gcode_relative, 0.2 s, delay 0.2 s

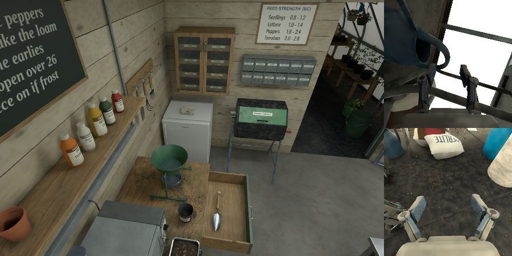R 398 -307 264, 57 63 -53, 78 -62 9, 96. L 402 379 249, -2 98 -22, -16 21 96, 54. Base. Camera 9820 -5801 2193, -79 15 -60, 19 98 -1

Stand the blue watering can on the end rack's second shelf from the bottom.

T2 G91 G1 X0.6 Y23.9 Z-5.5 A-0.2 B0.1 C-0.2 S54.1
